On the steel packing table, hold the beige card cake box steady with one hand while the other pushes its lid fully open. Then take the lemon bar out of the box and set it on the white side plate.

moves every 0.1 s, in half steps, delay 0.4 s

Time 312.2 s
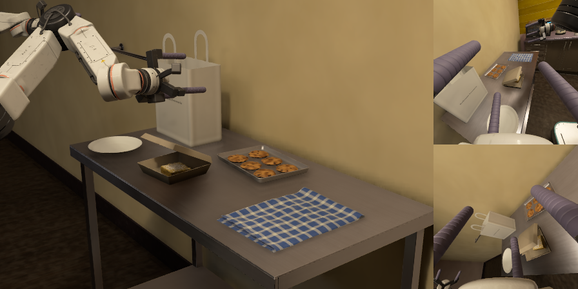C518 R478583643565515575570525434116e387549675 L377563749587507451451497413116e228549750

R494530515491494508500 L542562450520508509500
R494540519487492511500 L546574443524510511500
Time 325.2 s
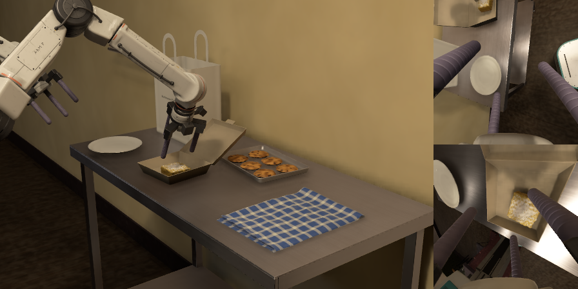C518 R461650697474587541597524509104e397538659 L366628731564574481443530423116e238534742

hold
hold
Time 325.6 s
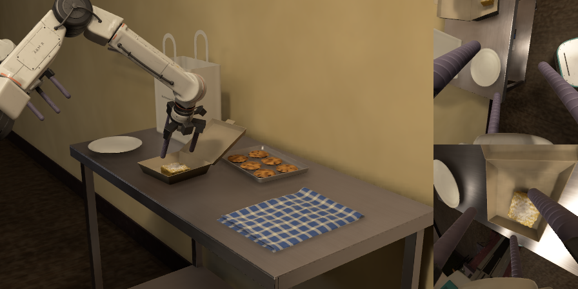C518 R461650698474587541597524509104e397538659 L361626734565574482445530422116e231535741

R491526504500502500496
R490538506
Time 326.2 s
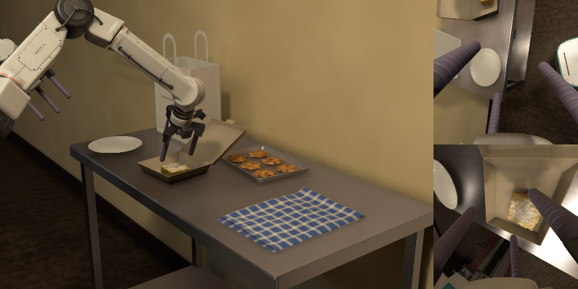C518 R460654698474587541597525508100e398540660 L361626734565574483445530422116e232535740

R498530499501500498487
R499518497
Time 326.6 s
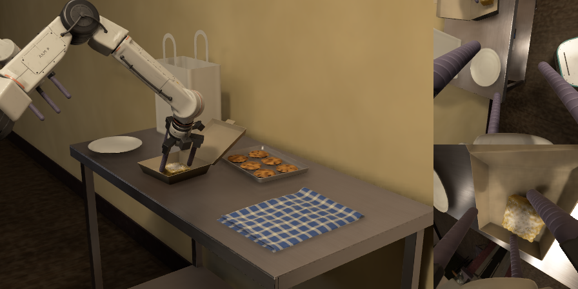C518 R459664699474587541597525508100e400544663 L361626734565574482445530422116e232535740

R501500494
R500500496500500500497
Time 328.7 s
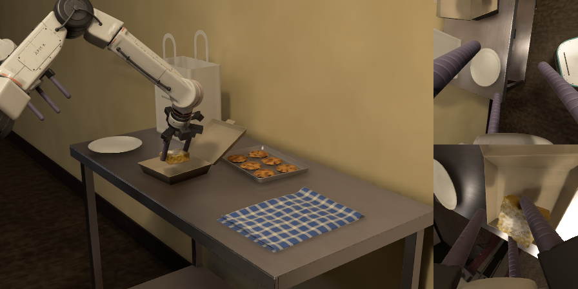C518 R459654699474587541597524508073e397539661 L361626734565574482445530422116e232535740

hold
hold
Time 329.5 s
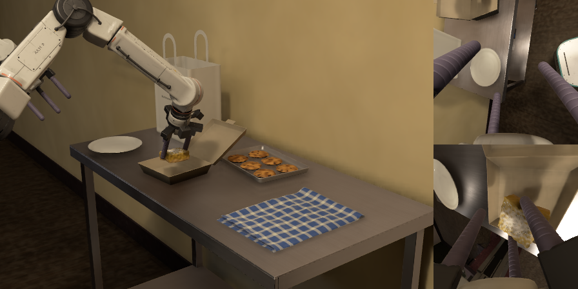C518 R459654700474587541597525508073e397539661 L361626734565574482445530422116e232535740

R477494524
R464492539499502497500
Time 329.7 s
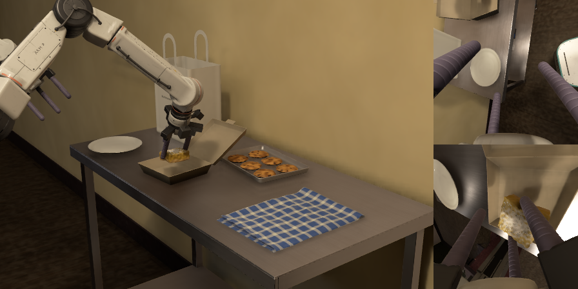C518 R459654700474587541597525508073e397539661 L361626734565574482445530422116e232535740

R452490553499504497500e450504536
R439490567500506500500
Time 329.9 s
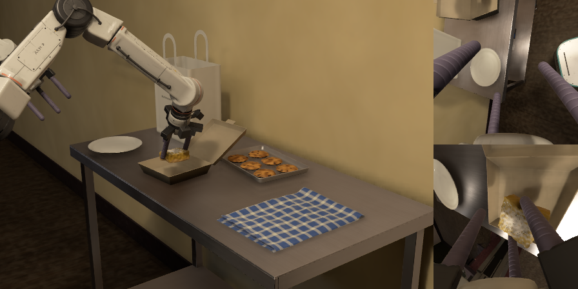C518 R459654700474587541597525508073e397539661 L361626734565574482445530422116e232535740

R434492575500508500500e449500526
R433494577500508500500e466486504
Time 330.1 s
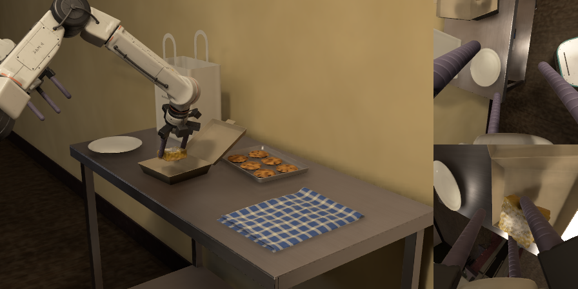C518 R456653703475587542597525507073e394539662 L361626734565574483445530422116e232535740

R434494575502506501500e483480490
R434496575502506501500e491482488
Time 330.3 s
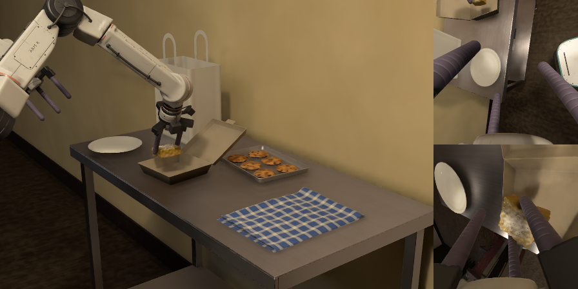C518 R452653708476588542597524506073e389538666 L361626734565574483445530422116e232535740

R435498578500506500500e497488489
R435498578500506500500e491496500
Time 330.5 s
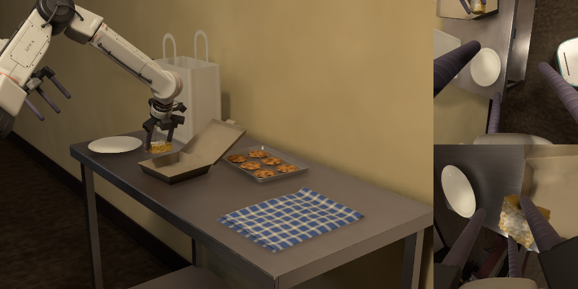C518 R443652719477588542597524502073e382538668 L361627735565574482445530422116e232535740

R435498578502508501500e486502508
R433500577502508501500e486506513
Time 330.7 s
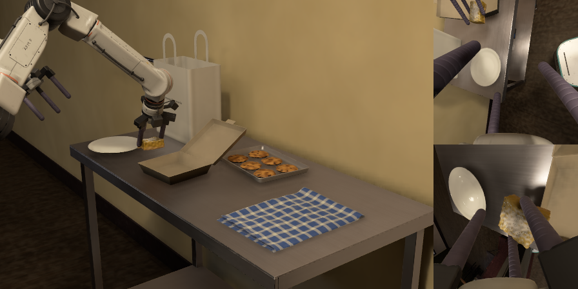C518 R435652728478588543597524500073e379535667 L361626735565574482445530422116e232535740

R433500577500506500500e494510510
R435506574500506500500e496516516
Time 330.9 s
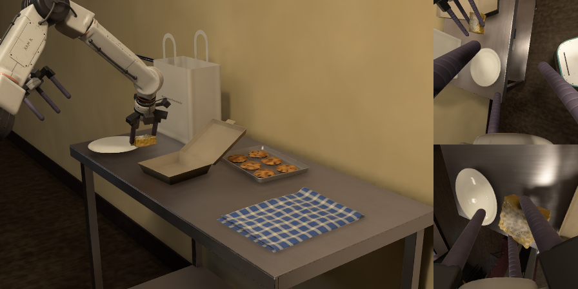C518 R428652737479588543597524498073e378534666 L361626734565574482445530422116e232535740

R438514573503506499500e494524522
R443524564503506499500e489532531
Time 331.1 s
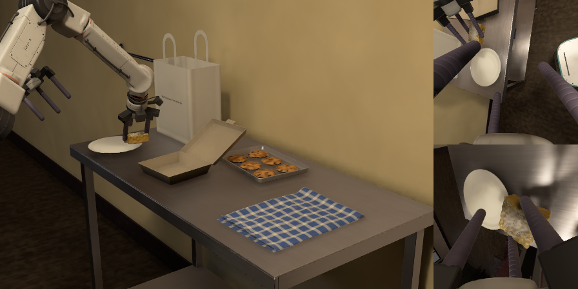C518 R421652746480588544597524495073e376533667 L361626735565574482445530422116e232535740

R454528552e494534531
R466524536500502500500e508528523
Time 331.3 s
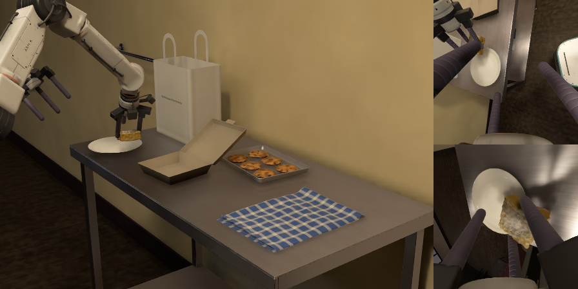C518 R414652755481588544597524493073e375534668 L361627735565574482445530422116e232535740

R481518521
R491508508502502501500
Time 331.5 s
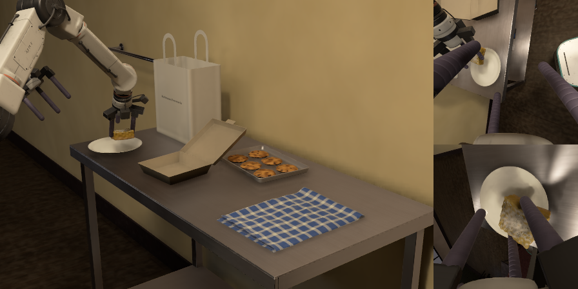C518 R407655763483588545597524490073e374536670 L361627735565574482445530422116e232535740

hold
hold
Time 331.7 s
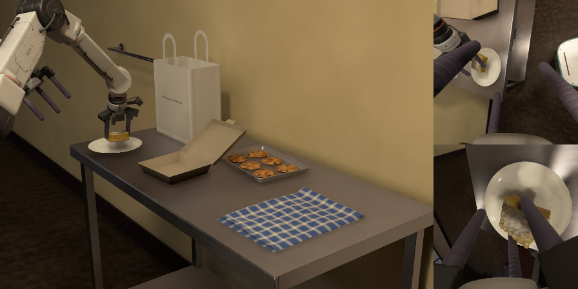C518 R402658768483588545596524489073e373539673 L361626735565574482445530422116e232535740

hold
hold
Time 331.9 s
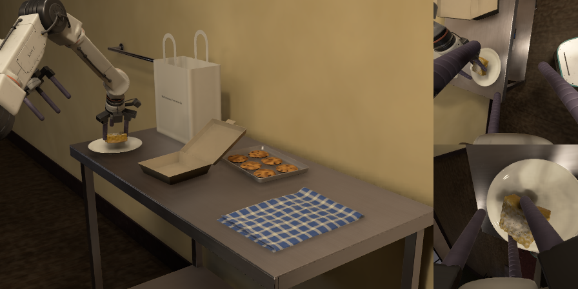C518 R400660771483588545596524489073e373541675 L361627735565574482445530422116e232535740

hold
R502498497
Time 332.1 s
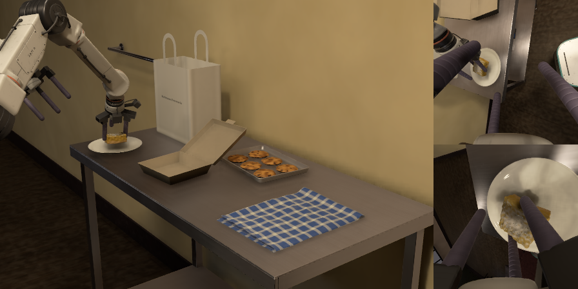C518 R400660771483588545596524488073e373542675 L361626735565574482445530422116e232535740

R503498495
hold
hold
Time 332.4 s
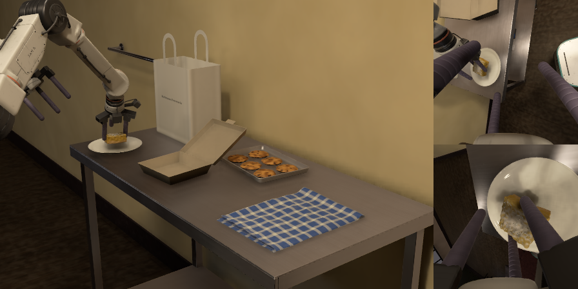C518 R400660771483587545596524488073e373542675 L361626735565574482445530422116e232535740

hold
R501504498
R501512498
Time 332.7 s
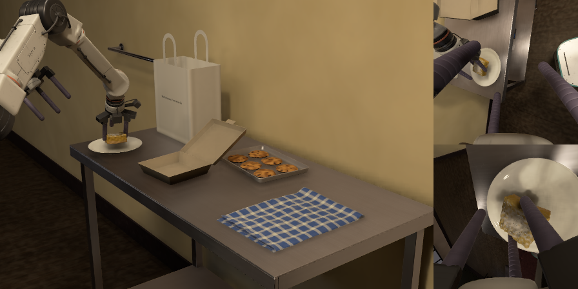C518 R400660771483587545596524488073e374542675 L361626735565574482445530422116e232535740

R500520496
R500520496
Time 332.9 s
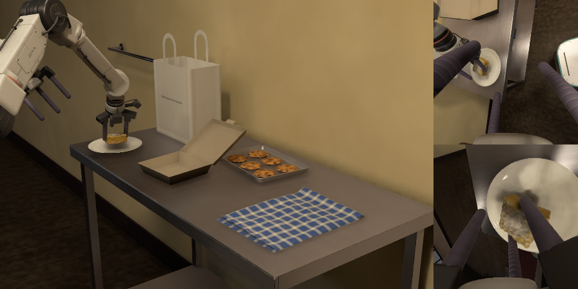C518 R400660770483587545596524488073e374542675 L361626735565574482445530422116e232535740

R500520496
R499516497
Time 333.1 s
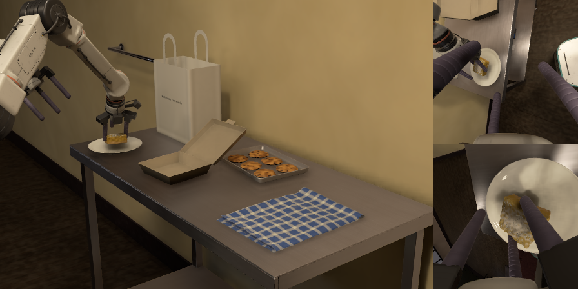C518 R400662771483588545596524488073e374542675 L361626735565574482445530422116e232535740

hold
R501500498
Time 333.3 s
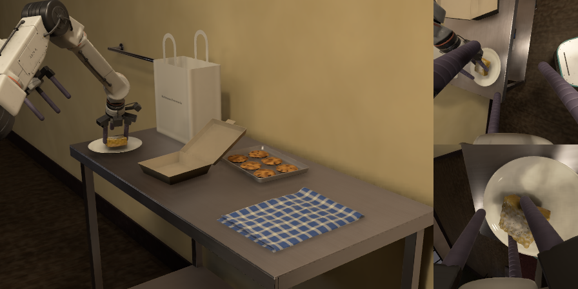C518 R401664770483588545596524488073e375543676 L361626735565574482445530422116e232535740

hold
hold
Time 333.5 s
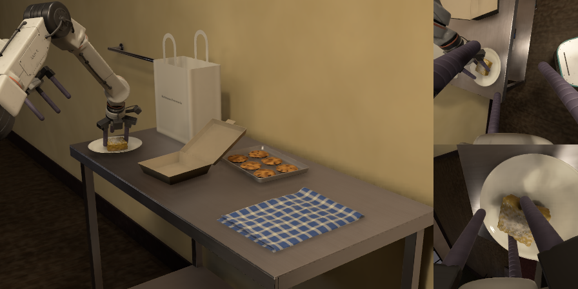C518 R400666770483588545596524488073e376544676 L361626735565574482445530422116e232535740

hold
R500496500500500500516
R499494502500500500530
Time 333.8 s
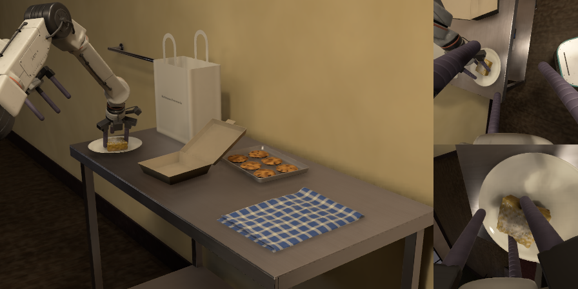C518 R400667771483587545596524488073e376545677 L361626735565574482445530422116e232535740

R498494503
R496494502
R497496501
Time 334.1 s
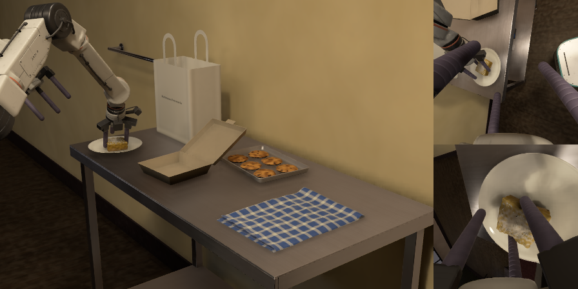C518 R401667771483588545596524488073e376545677 L361626735565574482445530422116e232535740

R499494497
R501484494
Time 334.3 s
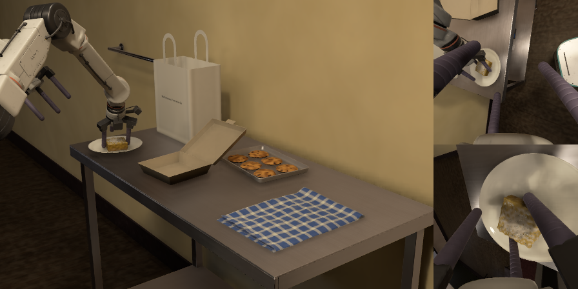C518 R400667771483588545596524488100e376545677 L361626735565574482445530422116e232535740

R502470492500500500506
R505450487
